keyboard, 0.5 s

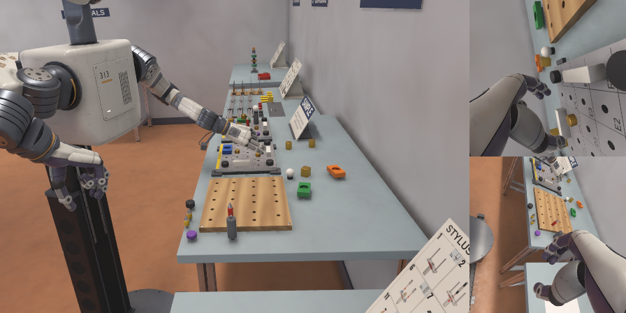R -319 334 622, 0 100 0, 55 0 84, 39, tips 15 20 124, 24 74 126, 6 74 125, -10 40 66, -22 39 59. L 48 529 1341, 58 62 53, -67 -1 74, 73, tips 15 -5 125, 24 -92 126, 6 -94 125, -10 -40 66, -21 -39 60. Base. Camera 589, -2 39 92, 100 5 0

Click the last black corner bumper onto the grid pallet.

L> a39 r9 s102 k3 e6 j12 x28 thumb 0 -10 0 index 0 15 0 middle 0 14 0
